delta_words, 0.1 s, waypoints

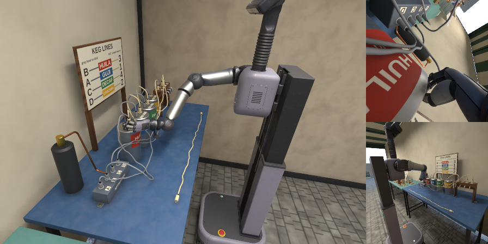R -254 499 855, -93 -1 37, -37 -16 -92, 8, tips 9 28 104, 21 50 106, 4 48 107, -9 36 46. Base. Camera 726, 3 48 88, 100 -5 0

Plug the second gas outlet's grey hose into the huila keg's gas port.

R down 19 away 3 tipnear 1 tipright 1 close 8t505520493i497489496m500488495r500500500 B500500500
